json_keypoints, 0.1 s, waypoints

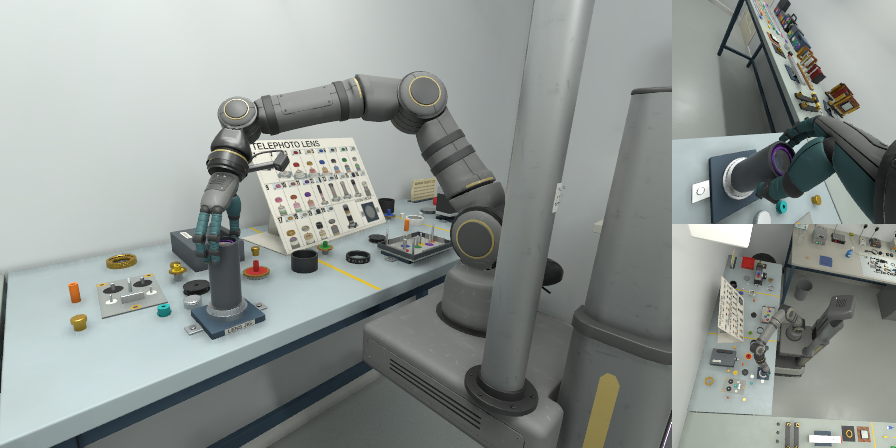R 290 381 124, 0 0 -100, -62 79 0, 59, tips 13 4 105, 20 75 106, 5 75 106. Base. Camera -226 589 314, 74 -62 -27, -64 -77 2
{"arm": {"points": [289.3, 380.6, 244.1, 314.0, 349.9, 124.1, 265.6, 411.8, 124.0], "thumb": [13.1, 3.9, 104.7], "index": [19.9, 75.1, 105.6], "middle": [4.9, 75.0, 105.5]}, "base": [0.0, 0.0, 0.000]}

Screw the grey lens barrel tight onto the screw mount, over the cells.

{"arm": {"points": [291.0, 379.6, 242.0, 328.9, 371.6, 121.8, 251.9, 388.1, 122.2], "thumb": [13.0, 4.1, 104.7], "index": [19.8, 75.8, 105.5], "middle": [4.9, 75.8, 105.5]}, "base": [-0.1, -0.1, 0.000]}
